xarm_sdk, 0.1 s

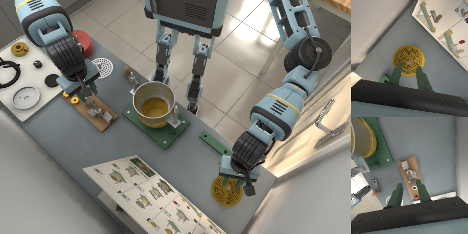R 524 -170 174, 0 0 -100, 90 -43 0, 35. L 621 364 69, 25 5 -97, 15 -99 -1, 35. Base. Camera 832 217 884, -42 -11 -90, -32 95 3
right.set_servo_cartesian([523.6, -170.4, 174.0, -180.0, -0.1, 64.2])
right.set_gripper_position(269)
left.set_servo_cartesian([621.3, 364.0, 68.5, -179.4, -14.8, 8.3])
left.set_gripper_position(269)
base.move(0.0, 0.0, 0.0)

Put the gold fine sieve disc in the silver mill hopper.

right.set_servo_cartesian([523.5, -170.1, 174.3, -180.1, -0.1, 64.2])
left.set_servo_cartesian([623.4, 364.7, 60.5, -179.4, -14.7, 8.3])
